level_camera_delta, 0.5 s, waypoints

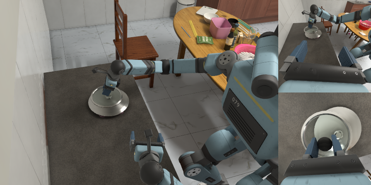R -146 984 1072, -38 93 -1, -1 1 100, 40. L 55 799 610, -7 21 97, 99 13 5, 94. Camera 1141, 2 68 73, 100 -4 0

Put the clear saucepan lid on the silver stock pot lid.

R502512553501508500490 L500500500
